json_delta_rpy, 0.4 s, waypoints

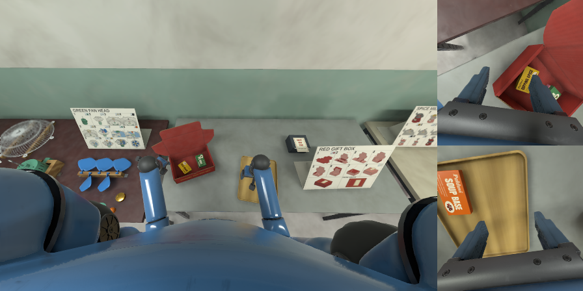R 401 -152 116, 6 3 -100, 4 100 3, 80. L 409 337 151, 32 11 -94, 83 -51 22, 69. Base. Camera 99 5 911, 54 4 -84, 7 -100 0

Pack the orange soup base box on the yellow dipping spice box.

{"right": {"position": {"x": -51.7, "y": -117.9, "z": -10.6}, "rotation": {"roll": -1.7, "pitch": 3.9, "yaw": -9.6}}, "left": {"position": {"x": 0.1, "y": -0.2, "z": 0.0}}, "base": {"forward": -0.1, "left": 0.0, "turn_left": 0.0}}
